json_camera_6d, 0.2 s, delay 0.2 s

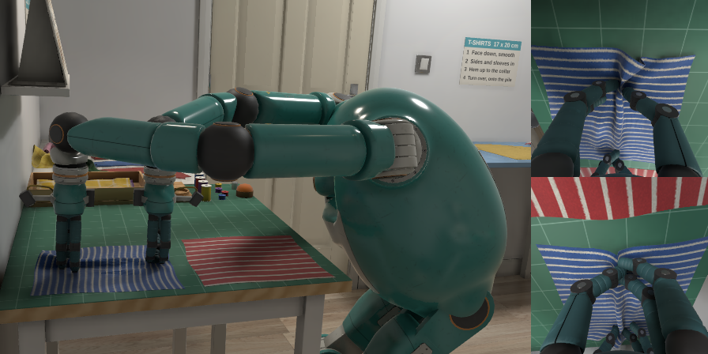R -210 152 1076, -8 98 19, 29 20 -93, 0, tips 0 2 143, 12 6 143, -12 -3 145. L -361 151 1033, -9 98 20, -28 -22 93, 13, tips 0 13 146, 12 -9 147, -12 -26 147. Base. Camera 412, 6 -97 -22
{"right": {"position": [-0.210, 0.152, 1.076], "rotation": [0.953, 0.024, 0.302, 0.291, 0.205, -0.934], "gripper": 0.000, "thumb": [0.000, 0.002, 0.143], "index": [0.012, 0.006, 0.143], "middle": [-0.012, -0.003, 0.145]}, "left": {"position": [-0.361, 0.151, 1.033], "rotation": [-0.955, -0.025, -0.294, -0.282, -0.215, 0.935], "gripper": 0.013, "thumb": [0.000, 0.013, 0.146], "index": [0.012, -0.009, 0.147], "middle": [-0.012, -0.026, 0.147]}, "base": [0.000, 0.000, 0.000]}

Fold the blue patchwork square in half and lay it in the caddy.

{"right": {"position": [-0.211, 0.153, 1.076], "rotation": [0.953, 0.024, 0.302, 0.291, 0.205, -0.934], "gripper": 0.000, "thumb": [0.000, 0.020, 0.130], "index": [0.012, -0.004, 0.139], "middle": [-0.012, -0.019, 0.136]}, "left": {"position": [-0.361, 0.153, 1.032], "rotation": [-0.955, -0.023, -0.294, -0.283, -0.213, 0.935], "gripper": 0.000, "thumb": [0.000, 0.004, 0.146], "index": [0.012, -0.001, 0.147], "middle": [-0.012, -0.025, 0.146]}, "base": [0.000, 0.000, 0.000]}
